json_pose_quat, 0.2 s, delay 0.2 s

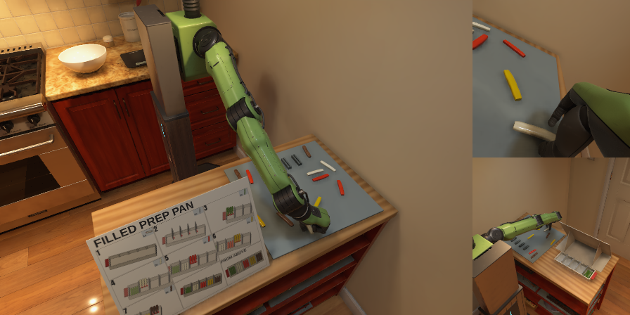R 133 -778 23, 2 3 -100, 93 -37 0, 16, tips 15 24 125, 15 68 126, 7 43 74, -10 40 66. Base. Camera -298 -1119 830, 30 65 -69, 90 -44 -1
{"arm": {"position": [0.133, -0.778, 0.023], "rotation": [0.008, -0.829, -0.560, -0.015], "gripper": 0.016, "thumb": [0.015, 0.024, 0.125], "index": [0.015, 0.068, 0.126], "middle": [0.007, 0.043, 0.074], "ring": [-0.010, 0.040, 0.066]}, "base": [0.000, 0.000, 0.000]}

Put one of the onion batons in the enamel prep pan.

{"arm": {"position": [0.131, -0.778, 0.022], "rotation": [0.010, -0.832, -0.555, -0.014], "gripper": 0.006, "thumb": [0.015, 0.031, 0.125], "index": [0.015, 0.061, 0.126], "ring": [-0.010, 0.040, 0.065]}}
